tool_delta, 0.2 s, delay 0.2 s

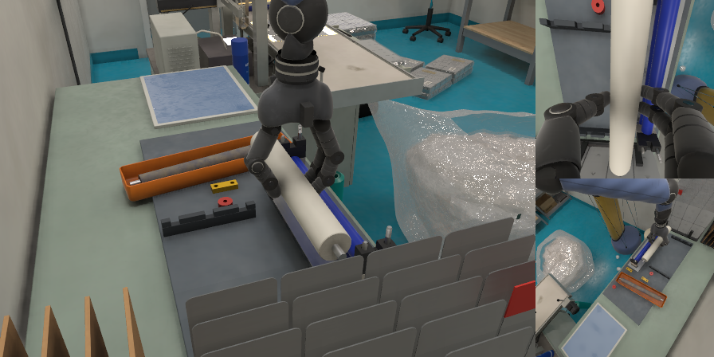R 33 418 632, -1 100 -1, 95 2 32, 41, tips 0 -32 176, 15 32 178, -15 31 178. Base. Camera 1442, -1 54 84, 100 2 0

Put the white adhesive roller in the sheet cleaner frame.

R523567469499500500485t500523492i500480494m500481495 B500500500
